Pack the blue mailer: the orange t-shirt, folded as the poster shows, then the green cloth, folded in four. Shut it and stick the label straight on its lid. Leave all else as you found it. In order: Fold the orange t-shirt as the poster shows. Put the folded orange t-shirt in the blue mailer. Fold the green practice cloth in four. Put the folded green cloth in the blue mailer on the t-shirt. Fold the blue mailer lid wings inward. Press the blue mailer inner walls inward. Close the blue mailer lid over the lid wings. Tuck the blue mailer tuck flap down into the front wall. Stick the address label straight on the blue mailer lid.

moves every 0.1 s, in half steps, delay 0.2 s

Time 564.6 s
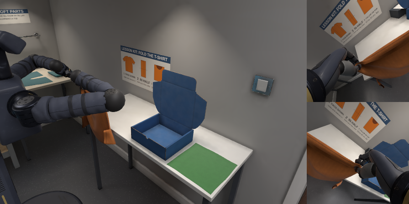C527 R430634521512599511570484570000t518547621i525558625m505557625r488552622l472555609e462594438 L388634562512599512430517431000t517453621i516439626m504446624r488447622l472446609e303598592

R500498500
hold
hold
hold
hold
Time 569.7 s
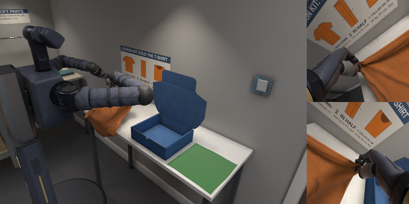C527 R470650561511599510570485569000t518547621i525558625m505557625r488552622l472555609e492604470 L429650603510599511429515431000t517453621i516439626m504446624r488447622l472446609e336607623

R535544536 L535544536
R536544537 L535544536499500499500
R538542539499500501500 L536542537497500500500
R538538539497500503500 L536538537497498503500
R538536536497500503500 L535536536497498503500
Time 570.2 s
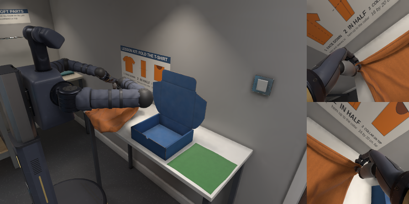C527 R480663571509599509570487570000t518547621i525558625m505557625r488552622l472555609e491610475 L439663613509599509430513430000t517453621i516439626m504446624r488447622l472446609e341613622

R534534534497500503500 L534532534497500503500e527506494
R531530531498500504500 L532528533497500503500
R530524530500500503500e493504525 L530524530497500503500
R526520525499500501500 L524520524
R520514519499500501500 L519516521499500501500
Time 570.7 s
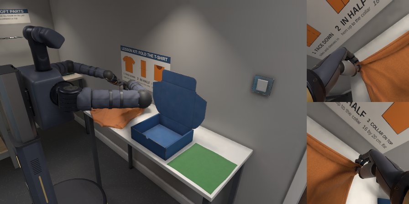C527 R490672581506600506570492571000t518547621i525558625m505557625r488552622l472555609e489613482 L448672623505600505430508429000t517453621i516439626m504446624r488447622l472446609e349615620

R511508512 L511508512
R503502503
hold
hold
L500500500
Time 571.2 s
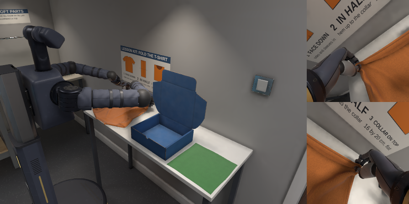C527 R492674584505600505570493571000t518547621i525558625m505557625r488552622l472555609e488614485 L450674625505600505429507429000t517453621i516439626m504446624r488447622l472446609e351616619

hold
hold
R501502499
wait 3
R503504503 L503504503
R505508506499500501500 L507510505
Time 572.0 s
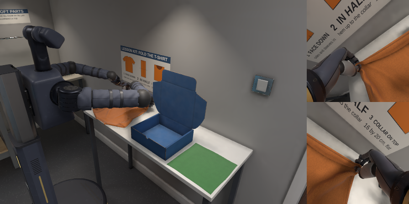C527 R493674583505600505570493571000t518547621i525558625m505557625r488552622l472555609e488614484 L451674625505600505430507429000t517453621i516439626m504446624r488447622l472446609e351616619

R510512508 L510514508
R511514509 L512514511499500501500
R512516511 L512516511
R512516511499500501500 L511516509
R510514508 L510514508
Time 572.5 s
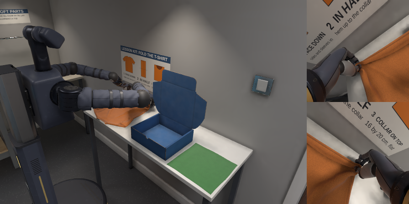C527 R495678586504600505570494571000t518547621i525558625m505557625r488552622l472555609e487616487 L453678628504600504430506429000t517453621i516439626m504446624r488447622l472446609e354618618

R508510506t502523488i495482493 L507510507500500500500i504522492
R504506502503500497500t501515493i495486495m500495498r499502500l500502500 L504506504501500499500t501484492i504518493m501503498r499498500l500498500
R500502500506500495500t499498500i497495498m500500499r499506500l500506500 L500502500506500495500t498501499i503508497m500498500r499494500l500494500
R499502499509500489500t499484503i498503499m500506500r500511500l500507500 L499500499510500491500t496516503i499499499m500490502r500490500l499490500
R500500500512500486500i499501500m500504501r500507500l500506500 L500500500511500488500t495515503i499501499m500493502r500494500l500494500
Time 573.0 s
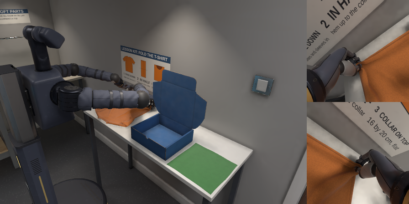C527 R497680587505600506570492571000t516547621i522559626m504557625r487554622l472557609e486618487 L455680629506600506430508430000t519453621i522439626m504446623r487445621l472444609e355620617

R501500501513500488500t499480503i499508500m499509501r500508500l500507500 L501500501512500486500t496520503i500494500m500488502r500492500l500491500
R504500504513500488500t499490501m500506500r500505500l501507500 L504500504513500488500t498510501m500494500
R508498509513500488500t500496501i500504500m500504500 L510500508513500488500t500505500m500496500e497506500
R509498510512500489500e500504497 L509498510512500486500t501500500
R511500512511500488500t500501500l500501500 L512498511511500488500
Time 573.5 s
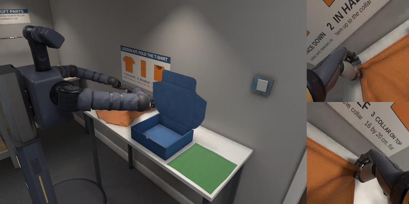C527 R499680589517597518568475569025t515527624i521566625m504566625r487566622l473567609e487621485 L456680631517597518431525431025t514473624i521434625m504434625r487434621l472432610e352623618

R511498512509500489500 L511500512510500491500t500499500
R511498512509500492500 L512496511509500492500
R514496512507500493500 L512494511507500493500
R511490509 L509490510
R505482506501500499500t500498500i500502500m500502500r500502500l500502500 L507484507t500502500i500498500m500498500r500498500l500498500
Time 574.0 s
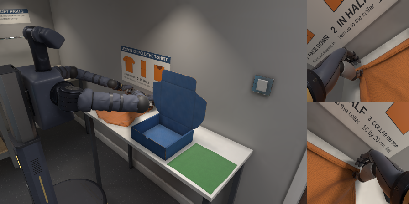C527 R502679592526593526566463566023t515528624i521566625m504566625r487566622l473568609e486623486 L460679634526593526434537434024t515472624i521434625m504434625r487434622l472431610e353625617

R503468503 L503468503
R500454497t500496500i500504500m500503500r500504500l500504500 L497454497t500504500i500496500m500496500r500495500l500496500
R492440491497500503500m500503500e510462491 L491440490497500503500e492464510
R482436484494500505500t500497500i500504500m500503500r500503500l500503500e511454488 L484436485494500505500t500504500i500496500m500496500r500496500l500496500e487456512
R478442479491500508500t500497500i500503500m500503500r500503500l500503500 L478442482493500507500e485458511
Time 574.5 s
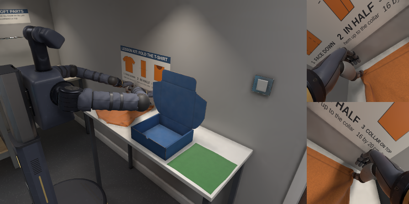C527 R502669592526593526566464566030t515524624i521569625m504569625r487570622l473572609e487618485 L460669634526593526434536434031t515476624i521430625m504430625r487430622l472428610e352620618

R481454479491500508500 L480454481491500508500
R488474489494500505500 L488474487
R496492496 L497492494497500503500
hold
L501500501
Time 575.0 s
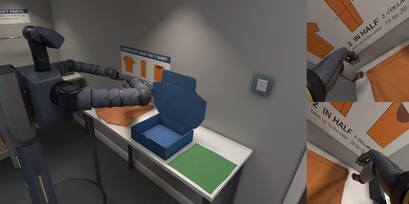C527 R498659588521596521567471568036t515521624i521572625m504572626r487573622l473575609e489611482 L456659630521596521432529432036t515478624i521428625m504428625r487428622l472425610e350613620

hold
R492498491500494500500 L499500496501504501500
R485496484499490501500i500501500m500501500r500501500l500501500 L498500491500508503500
R483494478499486501500 L496500490500512503500
R479494476499484501500t500499500 L498498489501514504500
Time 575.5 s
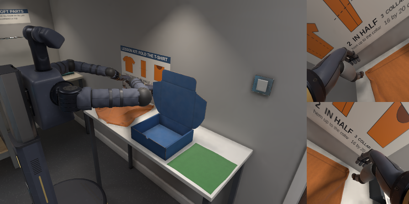C527 R497659586520596521565471570036t515521624i521572625m504572626r487573622l473575610e490610480 L456659629520596520430528434036t515478624i521428625m504428625r487428622l472425610e349613620

R476494473497484503500 L498498486501514504500
R476494470496482501500t500499500i500501500m500501500r500501500l500501500 L499500484501516504500i500501500m500501500
R476496468496480501500e506486462 L501500483501518504500
R473498468497478503500t501499500i500501500r500501500l500501500e505484463 L502498482501518504500t500499500r500501500l500501500
R472496466497478503500 L505498479501518507500
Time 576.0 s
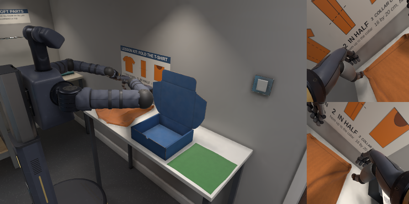C527 R490658579515597521552474581038t514520624i521574625m504574626r487574622l472576610e491608470 L456659625519597518420526446035t515478624i521429625m504428625r487428622l472425610e347611621

R473496465494478503500t500498500i500501500m500501500r500501500l500501500 L507500478501520507500
R475498463494476503500 L510500478500522506500
R472498463496474504500t500498500i500501500m500502500r500501500l500502500 L512500478500522506500
R472498463496474504500i500501500r500501500 L514498477503522506500i500501500m500501500
R472500463497474503500i500501500r500501500 L517498477503524506500
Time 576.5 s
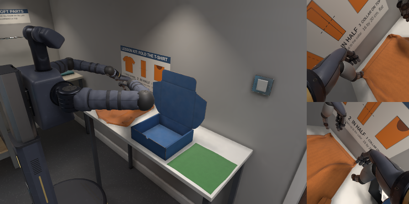C527 R482657569508598520533479592041t515519624i521575625m504575626r487575622l472577610e492605459 L458659619517597515409521463034t515477624i521429625m504429625r487429622l472426610e349609620

R472500463496472501500t500499500i500501500r500501500 L521500476503524506500e520486495
R475500463494472503500 L523502474504524507500e524482494
R475502463494470503500 L528502472505528506500
R476506462496468501500e494486470 L536504468507530505500e516498494
R476506462496468498500 L541504462507528505500e543494485
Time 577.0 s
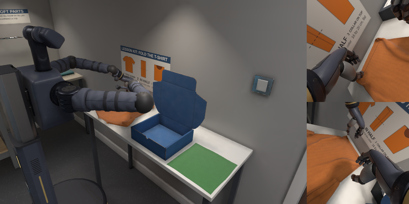C527 R474657558502599517507483598044t515517624i521576625m504576626r487576622l472578610e491603449 L464659612514598515402516487033t515477624i521430625m504429625r487429622l472426610e355606619

R476512462494466500500 L544508460507528505500
R479516462496466501500 L549508459507530505500
R481520461496468498500 L550512457507530505500
R481522464496468498500 L552512459507528505500
R480522466496466501500 L549514461507528505500
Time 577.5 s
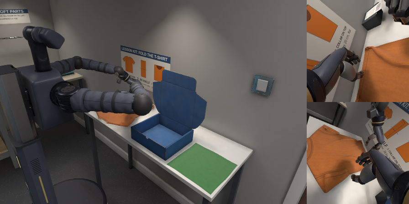C527 R468661547498599513476487596044t515517624i521576625m504576626r487577622l472578610e490602441 L477662601514597518402511516033t515477624i521430625m504429625r487429622l472426610e369606613

R484522471497466500500 L544514465507528505500
R487522477496468498500 L540514469507526505500
R488520481496470498500 L534514475508526503500
R491520484497472500500 L528516480507526502500
R492520488497478500500 L522516486507522502500
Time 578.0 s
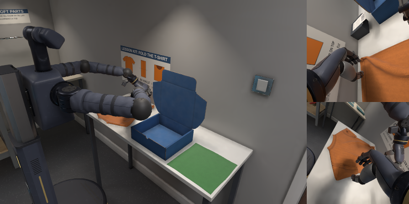C527 R464667540495600508448490585044t515517624i521576625m504576626r487577622l472578610e489606439 L489666592514597521409505542033t515477624i521430625m504429625r487429622l472426610e383611604

R493518490499484499500 L520518490506516500500
R493518490500486500500 L520520492504514502500
R495518491500486500500 L519522494504514502500
R495518494499488499500 L517522492504514499500
R496518496499490499500 L516522497504512499500
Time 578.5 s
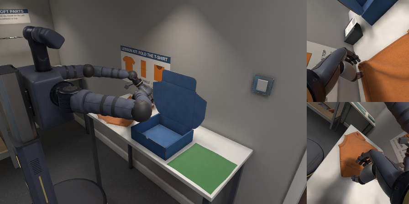C527 R462672537494600507434491575044t515517624i521576625m504576626r487577622l472578610e490609441 L495671589516596523418501557033t515477624i521430625m504429625r487429622l472426610e390616596

R496516496500490500500e501502507 L513520499503510500500
R497516497500490500500e502498509 L510518499503510500500
R499514499500490500500e502502511 L508516500503510500500
R499510499500492500500e501506507 L507516502503508500500
R499506499e500504503 L504508502503504500500
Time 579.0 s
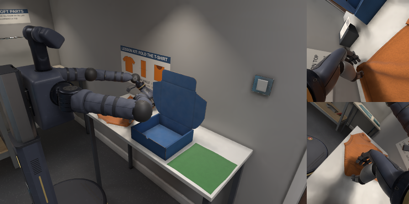C527 R461677536494600506427492568044t515517624i521576625m504576626r487577622l472578610e490610443 L498677588519595523424499565033t515477624i521430625m504429625r487429622l472426610e395620589

hold
hold
hold
R501500501 L500502500
R501508501 L500508500
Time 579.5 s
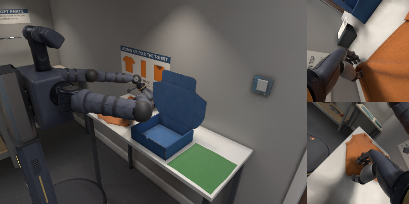C527 R461678535494600506426492567044t515517624i521576625m504576626r487577622l472578610e490610443 L499678589519595524425498567033t515477624i521430625m504429625r487429622l472426610e396620587

R500516500 L501516499
R499518499 L501520499
R499518499 L501520499
R500514500 L500514500
R500504500 L499510501
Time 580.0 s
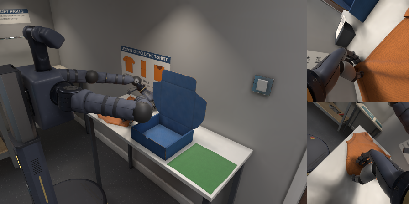C527 R461681535494600506426492567044t515517624i521576625m504576626r487577622l472578610e490612444 L499681588519595524425498567032t515477624i521431625m504429625r487429622l472426610e397622585

L499508501i500498501
hold
R500504500 Li500497501
R500506500
Li501496501
R500504500t500501500m500499500r500497500l500497500 Lt500497500i501499500m500502500r500503500l500503500
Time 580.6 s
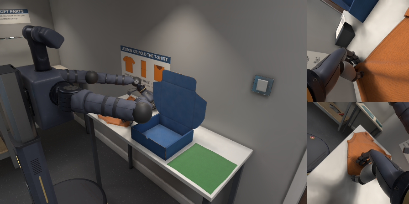C527 R461681535494600506426492567044t515517624i521576625m504576626r487577622l472578610e490612444 L499682588520595524425499567032t515477624i520431625m504429625r487429622l472426610e397623585

R499504501t501508499i500496499m500497499r500494500l500494500 L498508504t501495500i501502500m500501500r500507500l500507500
R498504504t501517497i500491499m500495499r500494500 Lt501488498i500506499m500503499
Rt502529493i500485497m500492498 L496508504t502479494i500512497m500506498r500505500l500505500
R497504503t503531489i500483496m500490498r500497500l500497500 L494510505t502479493i500513497m500507498r500503500l500503500
R497504503t503524491i499485496m500490498r500495500l500495500 L495508507t502478491i500514496m500508498r500503500l500503500
R497502503t502513495i499489497m500492498r500494500l500493500 L497504506t502485493i500510497m500507498r500503500l501504500
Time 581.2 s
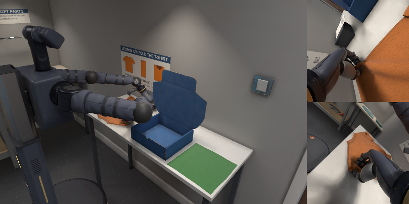C527 R461682536494600506426492567007t517543618i521562623m504568624r487570622l472572610e490612445 L499682588520595524425499567005t517458620i521441623m504436624r487436622l472434610e396623586

R497504503t501509497m500493499r500494500l500493500 L495506507i500511497r500503500
R498504504t501511496i500488497m500494499r500494500l500494500 Lt502486494i499513496m500504499r500503500l500503500
R498506504 L494508505m500504500r500504500l500503500
R498506504t502513494i500486496m500494499r500496500l500497500 Lt502485493i499514495m500504500l500503500
R497506503t502515493i500485495m500494499r500497500l500497500 L495508507t502484492i500516494m500505499r500503500l500503500
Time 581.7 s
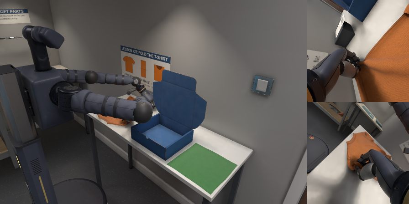C527 R460682537494600506426492567000t516546619i520561624m504561623r487561622l472563610e490613446 L498682589520595524426499567000t516454619i520441624m504442622r487441622l472439610e396623587

R497506503497500500500t502516492m500494498r500497500 L495510510t503483492r500502500l500503500
R497506503t502518491i499484494m501493498r500497500l500498500 Lt503482491i499517494m501505498r500502500
R496508504l500498500 L494510508i498518494r500502500l500502500
Rt502519491 L494510508t502482490m501506498
R498506504i500483494m500493498r500499500 L495508507t503481490i499519493r500502500l500501500
